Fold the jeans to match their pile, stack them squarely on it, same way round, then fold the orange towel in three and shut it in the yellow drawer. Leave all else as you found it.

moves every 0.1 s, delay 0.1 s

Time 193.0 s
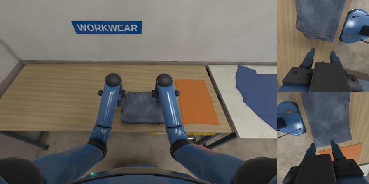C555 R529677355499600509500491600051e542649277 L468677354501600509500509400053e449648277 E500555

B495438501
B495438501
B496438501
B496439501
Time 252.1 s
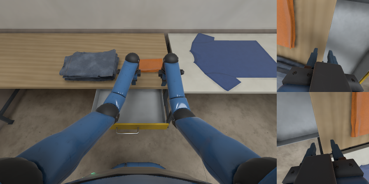C555 R541673394500598518499482598051e547632304 L490673394500598518500518402036e465625307 E500555

B527500500
B528500500
B530500500
B531500500
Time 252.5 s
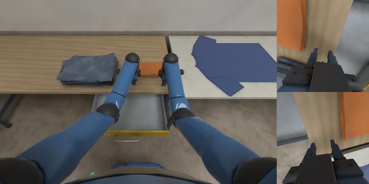C555 R541673394500598518499482598051e547632304 L490673394500598517500517402036e465625306 E500555

B530500500
B529500500
B527500499
B524500499
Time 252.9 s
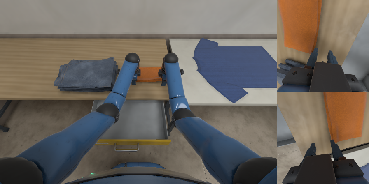C555 R541673394500598518499482598051e547632303 L490673393500598517500517402036e465625306 E500555

B521500500
B517500500
B513500500
B508500500
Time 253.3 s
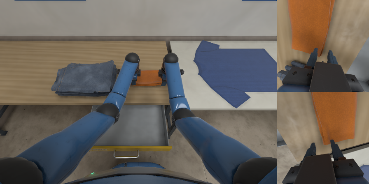C555 R541673394500598517499483598051e547632304 L490673393500598517500517402036e465625307 E500555

hold
hold
hold
R500502500 L500502500500500500515
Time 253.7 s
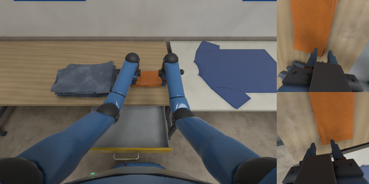C555 R541673394500598518499482598051e547632305 L490673394500598517500517402036e465625308 E500555

R499506502 L499506502
R498510504 L499510504
R498512504 L499512504
R498513504 L499512503
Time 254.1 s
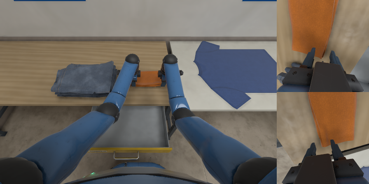C555 R540677395500598517499483598051e547631305 L489677394500599517500517401051e465625308 E500555

R498512504 L499512503
R498509503 L499510503
R499507502 L499507502
R499504501 L500503501
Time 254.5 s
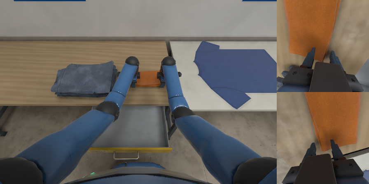C555 R540681396500598518499482598051e547630307 L489682396500598517500517401051e465624310 E500555

hold
hold
hold
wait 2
R500500500 L500501500
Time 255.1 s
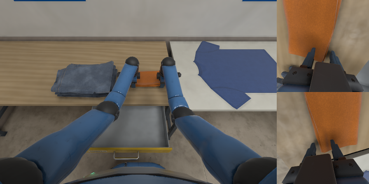C555 R539682397500598518499482598051e547630307 L489682396500598517500517402051e465624310 E500555

R500501500 L500502500
R500501500 L500502500
L500502500
R500501500 L500502500
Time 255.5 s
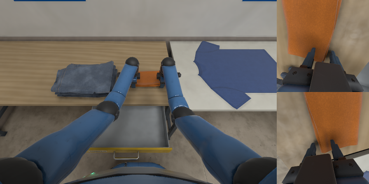C555 R539683397500598518499482598051e547630307 L489683396500598517500517402051e465623310 E500555

hold
L500501500
R500500500 L500501500
R500501500 L500501500
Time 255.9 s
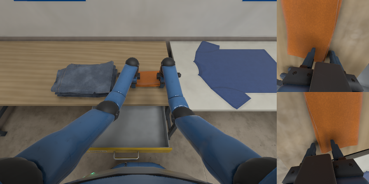C555 R539683397500598518499482598051e547630307 L489684396500599517500517401051e465623310 E500555

R500501500
R500501500 L500501500
R500501500
R500501500 L500501500
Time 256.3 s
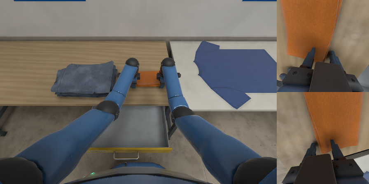C555 R539684397500598518499482598051e547630307 L489684397500599517500517401051e465623310 E500555

R500501500
R500501500 L500501500
R500501500 L500501500
R500501500 L500501500
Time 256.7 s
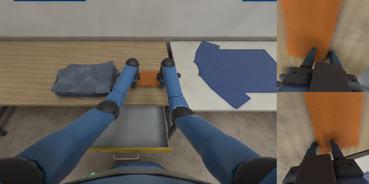C555 R539684397500598518499482598051e547630307 L489685397500598517500517402051e465623310 E500555

L500501500
R500501500 L500501500
L500502500
R500501500
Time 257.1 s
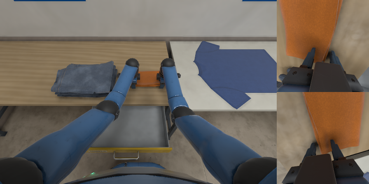C555 R539685397500598518499482598051e547630307 L489685397500598517500517402051e465623310 E500555

hold
hold
L500501500500499500500
R500501500
R500502500 L500502501
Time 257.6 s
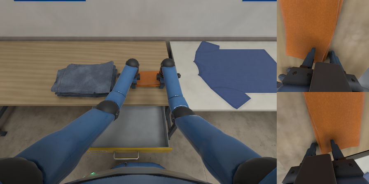C555 R539685397500598518499482598051e547630307 L489685397500598518501518402051e465623310 E500555

hold
R500502501
hold
hold
R500502501
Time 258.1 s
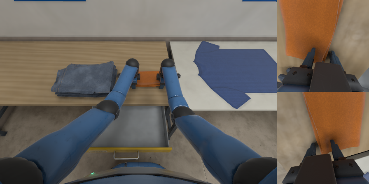C555 R539685398500598518499482598051e547630308 L489686397500598518501518402051e465623311 E500555

R500503501
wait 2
R500503501500500500496 L500503502500500500496
R500502503 L500503503
R500502505 L499502505
R500503506 L499502506
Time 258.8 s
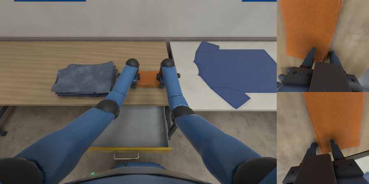C555 R539685399500598518499482598047e547629309 L489685398500598518501518402046e465622312 E500555

R500502504499500500496 L500502505500500500496
R500502503500500500500
R500502501500500500496 L500502500500500500496
hold
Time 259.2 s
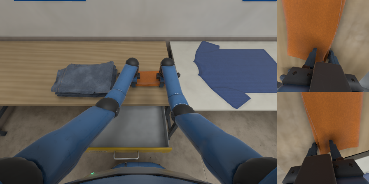C555 R539685399500598518499482598039e547628309 L489685399500598518501518402039e466621312 E500555

R500502500500500500497 L500502499499500500497
hold
R501502499499500500497
hold
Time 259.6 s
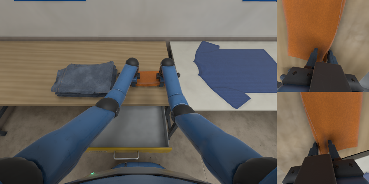C555 R539685399500598519499481598033e547628309 L489686399500598518501518402036e466621312 E500555

R500502500499500500496 L500502500499500500496
R500502501 L500503501
R500503503499500500496 L500503503500500500496
R500502504 L500502504
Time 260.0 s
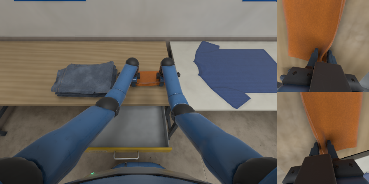C555 R539685400500598518499482598027e547628310 L489685400500598518501518402029e466620313 E500555

R500502503500500500496 L500502503499500500496
hold
R501503501499500500497 L499503501499500500497
hold
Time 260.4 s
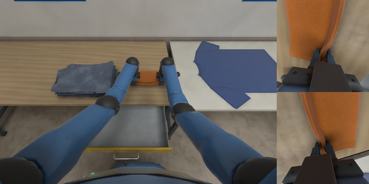C555 R539685401500598518499482598021e547627311 L489685401500598518501518402022e466618314 E500555

hold
hold
R501503501500500500496 L499503500500500500496
R501504502 L499503501
R501504503499500500496 L499504502499500501496
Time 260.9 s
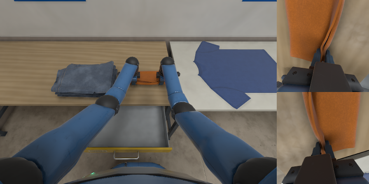C555 R539685401499598518499482598018e547627311 L489685401500598518501518402019e466619314 E500555

R501503504 L499503504
R501503504500501499496 L500503504499500500496
L499503503
R500503502499500500496 L499503502500500500496
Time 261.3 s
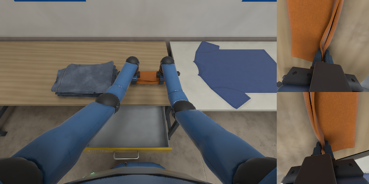C555 R539685402500598518499482598015e546625313 L489685402500598518501518402015e466616316 E500555

L499503501
R501503501 L499504500499500500496
hold
L499503501
